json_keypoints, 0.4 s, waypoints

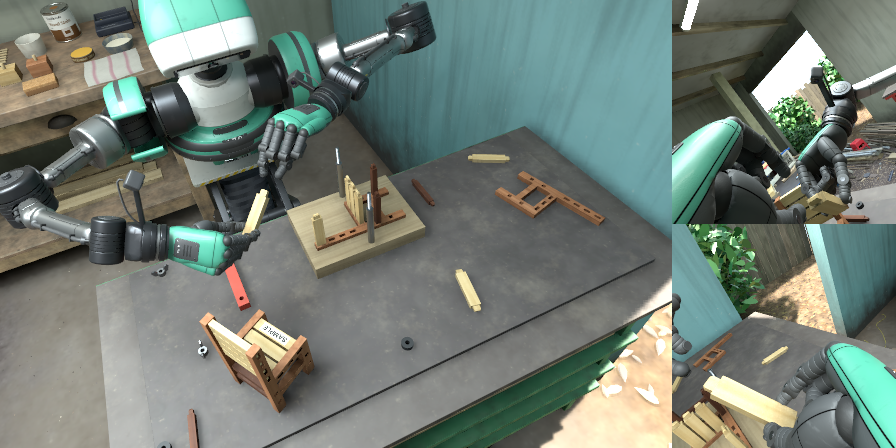R 548 -61 249, -43 74 -52, 86 52 2, 8, tips 15 30 125, 15 63 126, 7 45 63, -10 42 56, -22 42 51. L 509 16 326, 36 -61 -71, -36 61 -71, 16, tips 15 -25 124, 15 -69 126, 7 -44 74, -10 -40 66, -22 -39 59. Base. Camera 1126 -80 843, -64 21 -74, 40 91 -9
{"right": {"points": [600.2, -149.6, 311.2, 536.3, -68.4, 248.4, 560.7, -53.7, 249.0], "thumb": [15.4, 30.5, 124.7], "index": [15.2, 62.8, 125.7], "middle": [6.9, 45.1, 62.9], "ring": [-10.1, 42.5, 56.1], "little": [-21.9, 41.7, 51.0]}, "left": {"points": [465.8, 89.6, 410.6, 502.3, 27.2, 313.0, 515.1, 5.3, 338.5], "thumb": [15.2, -25.2, 124.1], "index": [15.3, -68.6, 125.6], "middle": [6.5, -43.8, 74.2], "ring": [-9.8, -40.1, 65.8], "little": [-21.6, -38.6, 59.5]}, "base": [0.0, 0.0, 0.000]}

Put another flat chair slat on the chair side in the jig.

{"right": {"points": [599.9, -148.8, 313.7, 540.2, -63.5, 253.3, 557.5, -53.5, 253.6], "thumb": [16.0, 40.7, 122.0], "index": [16.5, 53.4, 123.3], "middle": [6.9, 45.2, 62.9], "ring": [-10.3, 42.7, 55.8], "little": [-21.5, 41.7, 51.0]}, "left": {"points": [466.1, 89.8, 410.2, 502.5, 27.6, 312.5, 515.4, 5.5, 338.2], "thumb": [15.2, -24.8, 124.0], "index": [15.4, -68.2, 125.6], "middle": [6.5, -43.9, 74.4], "ring": [-9.9, -40.0, 65.8], "little": [-21.3, -38.6, 59.4]}, "base": [0.1, -0.1, 0.000]}
